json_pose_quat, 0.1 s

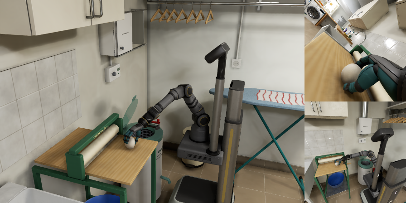R 353 549 923, 21 40 -89, 42 79 45, 50, tips 13 8 105, 18 71 106, 3 71 105. Camera -195 1738 1683, 31 -88 -37, -94 -34 1
{"arm": {"position": [0.353, 0.549, 0.923], "rotation": [0.057, 0.235, 0.944, 0.225], "gripper": 0.050, "thumb": [0.013, 0.008, 0.105], "index": [0.018, 0.071, 0.106], "middle": [0.003, 0.071, 0.105]}}

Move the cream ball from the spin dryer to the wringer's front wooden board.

{"arm": {"position": [0.352, 0.549, 0.923], "gripper": 0.070, "thumb": [0.013, -0.002, 0.105], "index": [0.018, 0.081, 0.106], "middle": [0.003, 0.081, 0.105]}}
